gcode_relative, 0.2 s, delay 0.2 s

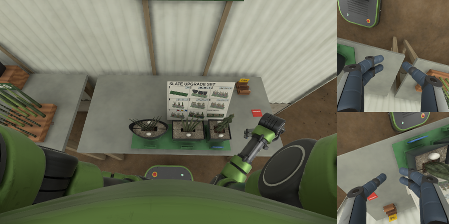R 328 -458 200, 12 14 -98, 21 96 17, 27, tips 0 -23 146, 12 22 146, -12 21 146. L 146 501 268, 17 2 -99, -17 99 -1, 40, tips 0 29 146, 12 -28 146, -12 -28 147. Base. Camera 92 1 995, 43 1 -90, 2 -100 0

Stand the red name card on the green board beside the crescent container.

T1 G91 G1 X-0.5 Y-0.1 Z0.1 A0.0 B0.0 C0.0 S27.4
T2 G91 G1 X-0.5 Y-0.1 Z0.1
M100 (base) 24.8 -44.5 0.0
